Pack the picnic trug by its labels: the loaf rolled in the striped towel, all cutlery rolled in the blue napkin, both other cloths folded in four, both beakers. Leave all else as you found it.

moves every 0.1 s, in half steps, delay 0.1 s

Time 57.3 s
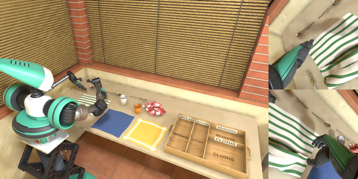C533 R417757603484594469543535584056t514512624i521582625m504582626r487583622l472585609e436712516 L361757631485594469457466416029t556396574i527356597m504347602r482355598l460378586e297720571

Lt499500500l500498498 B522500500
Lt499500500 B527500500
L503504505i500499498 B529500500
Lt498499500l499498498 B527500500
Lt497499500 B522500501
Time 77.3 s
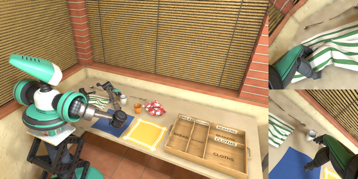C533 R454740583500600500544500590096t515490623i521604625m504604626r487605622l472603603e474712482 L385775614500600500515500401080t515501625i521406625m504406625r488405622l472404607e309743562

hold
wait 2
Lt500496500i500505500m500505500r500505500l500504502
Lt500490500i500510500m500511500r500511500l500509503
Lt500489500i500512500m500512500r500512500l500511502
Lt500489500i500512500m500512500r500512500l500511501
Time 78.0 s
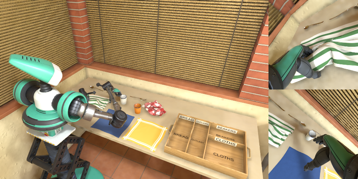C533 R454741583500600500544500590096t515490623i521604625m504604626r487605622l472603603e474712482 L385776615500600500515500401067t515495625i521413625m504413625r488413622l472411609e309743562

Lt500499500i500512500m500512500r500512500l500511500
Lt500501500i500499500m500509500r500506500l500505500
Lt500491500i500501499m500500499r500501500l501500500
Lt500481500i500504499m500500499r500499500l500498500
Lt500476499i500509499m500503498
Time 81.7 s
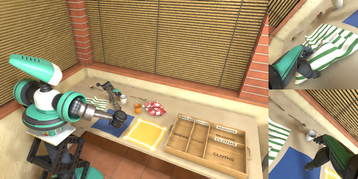C533 R454741583500600500544500590096t515490623i521604625m504604626r487605622l472603603e474712482 L378773594500600500456500410064t515496624i521416625m504417625r487420622l472421609e284740558

hold
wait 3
L500500500
L500504500
L498506498
L498506498
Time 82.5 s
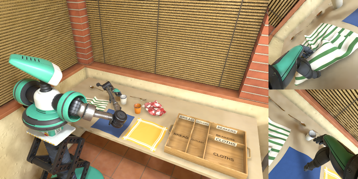C533 R454741583500600500544500590096t515490623i521604625m504604626r487605622l472603603e474712482 L377775594500600500456500410064t515496624i521416625m504417625r487420622l472421609e283740557

L500506498
L500508498
L500506498500500498500
L500498500500500500500
Lr500503500
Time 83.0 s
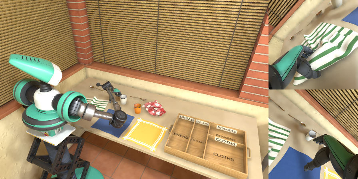C533 R454740583500600500544500590096t515490623i521604625m504604626r487605622l472603603e474712482 L377776593500600500456500410064t515496624i521416625m504417625r487420622l472421609e283740557

hold
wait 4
L500500500
Lt500484500i500506500m500502500r500498500l500496500
Lt500496501i500496501m500493500r500490500l500488499
Lt499505500i500489500m500487500r500484500l501486498
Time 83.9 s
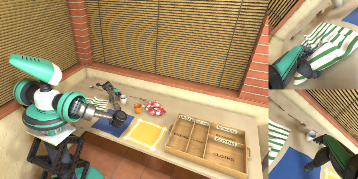C533 R454740583500600500544500590096t515490623i521604625m504604626r487605622l472603603e474712482 L377776594500600500456500410065t515496624i521415625m504417625r487419622l472419610e283740557

Lt500508500i500489500m500487500r500486499l500487497
Lt500509500m500492500
Lt500504500
hold
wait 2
R495502507t500501501i500499501m500499500r500498500l500499501 L498488500
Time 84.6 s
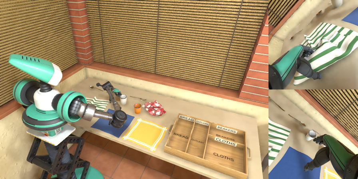C533 R454740583500600500544500590096t515490623i521604625m504604626r487605622l472603603e474712482 L377776594500600500456500410085t515503625i521403625m504403625r487403621l472404607e283740557

R487504518500498500500t500503501i500497501m500498500r500497500l500498501 L498476500
R480506527t500506502i500499501m501500500r500496500l500497501 L500462500
R475508532500496500500t500509502i500498501m500499500r500496500l500497502 L500456502
R470510538500496500500t500504500i500497500m500496500r500496500l499500500 L499452506
R467512543500496500500i500495500r500495500l500499501 L496452512500498498500t500498500i500502500m500503500r500502500l500501500
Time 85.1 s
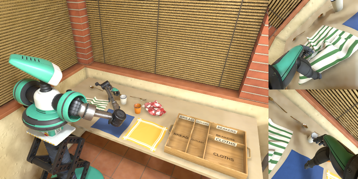C533 R449742590500600500542500591088t516498626i521600626m504602626r487599622l472600605e471715490 L377766594500600500456500410085t515503625i521403625m504403625r487403621l472404607e284740559

R467512545500496500500t499500499m500496500r500495500l500496502 L492460523i500501500m500501500
R467510545500496500500t499503500i500497500m500495500r500495500l501494503 L486470536500496500500t500493501i500504501m500502500r500505500l500502501
R467512543500496500500t500504500i500496500r500495500l500498501 L483480546t500497500i500504500m500504500
R467514543502496500500t500504500m500494500r500495500l500497501 L481486554500496500500t500497500m500505500r500506500l500501501
R467518541502496498500t500503500i500497500m500495500r500495500l500496502 L481490556500496500500t500499499m500505500
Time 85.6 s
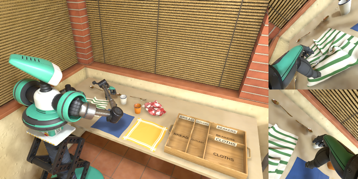C533 R441745600500600499539501592079t515500625i521594626m504595625r487592621l472596607e466718500 L374759602500600500458500409075t515498625i521408626m504407625r487408621l473408608e284738562

R469520542502494498500t500505500i500494500m500493500r500495500l500495502 L481490558500494500500t500498500i500503500m500505500r500505500l500504501
R471522542500494500500t500503500i500491500r500495500l500495501 L481492556500494500500t500497500i500504500m500505500
R471526540500494500500t500505500i500495500m500493500r500495500l500495501 L483496556t500494500i500507500m500505500r500505500l500505500
R472530538500494500500t500509500i500497500r500495500l500495500 L487502557500494500500t500492500i500504500m500505500r500505500l500504500
R474530538502494500500t500510500i500496500m500495500r500495500l500495500 L491508555500492500500t500495500i500504500m500505500r500505500l500505500
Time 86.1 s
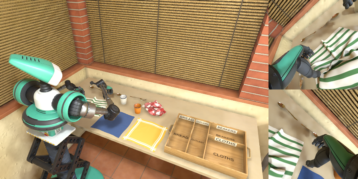C533 R432752612500600499534501594062t515508625i521586626m504585626r487584621l472586609e457720512 L369758619500600500463500407061t515491625i521415626m504416625r487416621l473415609e284734567

R474528536502494500500t500508500m500495500r500495500l500496500 L496516550502494500500t500497500i500504500m500505500r500505500l500504500
R477526533502494500500t500503500i500494500m500495500r500495500l500495500 L497520546502494500500t500497500i500504500m500505500r500505500l500505500
R479520529502494500500t500503500m500495500r500495500l500495500 L500520538502494498500i500505500m500505500r500505500l500504500e507496509
R482518523t500503500i500495500m500495500r500496500l500496500 L501516533500494498500t500496500i500505500m500505500r500504500l500504500
R487514518500496500500t500504500i500495500m500495500l500497500e490496515 L500512524500496500500t500496500i500505500m500504500
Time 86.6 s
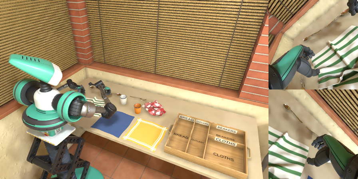C533 R426759620500600500529500596047t515516625i521578626m504577626r487576621l472578609e451721518 L368763630500600500468500405049t515487625i521421626m504423625r487424621l473422609e286734569

R490510513t500502499i500497499m500498499e494494511 L499508518t500496500i500504500
Rt500507499i500495499m500497499 Lt500499500i500501500
Rt500501500i500499500m500499500 L500502502t500495499i500503499m500502499
Lt500498500i500501500m500500499
R500500500 Lt500496500i500503500m500501500
R500502500r500499500 L500500500t499500500i500499500m500499500r500501500
